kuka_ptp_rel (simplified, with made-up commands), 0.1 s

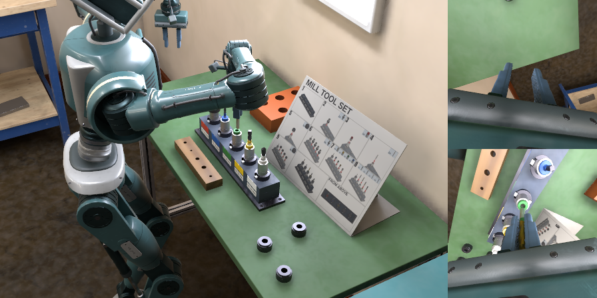R joints 107 20 -104 107 -77 78 -63, 386 -25 1022, 0 0 -100, 54 84 0, 9. L joints 114 109 -103 128 -90 103 -88, 258 449 1027, -1 0 -100, -95 30 1, 34. Torso joints 433. Base. Camera 35 -1441 2014, 17 77 -61, 98 -21 0

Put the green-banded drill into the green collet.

R: PTP_REL {A1 -0.37, A2 -0.26, A3 -0.28, A4 0.20, A5 -0.48, A6 -0.40, A7 0.47}
R: GRIP(0.0)
